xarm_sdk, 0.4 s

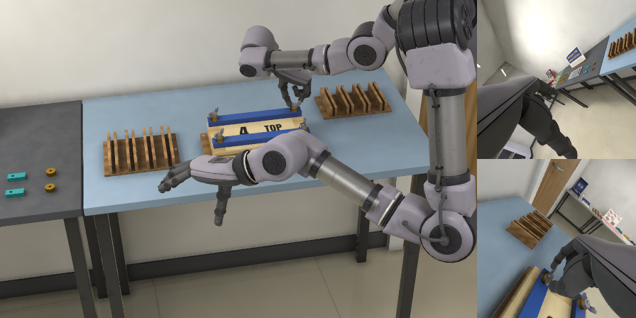R 446 -356 125, -1 0 -100, -85 -52 1, 10, tips 10 29 124, 22 64 126, 5 43 74, -11 40 66, -27 38 59. L 433 342 310, 41 23 -89, -91 21 -36, 96, tips 15 12 123, 26 -105 124, 5 -106 125, -16 -106 122, -40 -102 103. Base. Camera -85 1400 1264, 30 -75 -59, -94 -35 -3
right.set_servo_cartesian([445.6, -356.3, 124.9, 179.6, 0.2, -58.4])
right.set_gripper_position(87)
right.move_thumb(9.7, 28.9, 124.2)
right.move_index(22.0, 64.1, 125.6)
right.move_middle(5.0, 43.4, 74.0)
right.move_ring(-11.3, 40.3, 65.6)
right.move_little(-27.1, 37.7, 59.1)
left.set_servo_cartesian([432.6, 342.0, 309.9, -157.8, 16.9, -96.4])
left.set_gripper_position(850)
left.move_thumb(15.0, 12.0, 123.1)
left.move_index(25.9, -105.4, 124.4)
left.move_middle(5.0, -106.2, 125.3)
left.move_ring(-16.1, -106.3, 121.7)
left.move_little(-39.7, -102.0, 103.2)
base.move(0.0, 0.0, 0.0)

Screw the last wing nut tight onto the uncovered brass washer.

right.set_servo_cartesian([452.8, -376.1, 172.4, 181.2, -2.2, -28.6])
right.set_gripper_position(199)
right.move_thumb(15.8, 19.0, 124.1)
right.move_index(23.2, 74.1, 125.8)
right.move_middle(5.0, 43.4, 73.7)
right.move_ring(-11.4, 40.3, 65.1)
right.move_little(-27.1, 37.7, 59.3)
left.set_servo_cartesian([432.2, 342.1, 309.8, -157.8, 16.9, -96.4])
base.move(0.1, -0.1, 0.0)
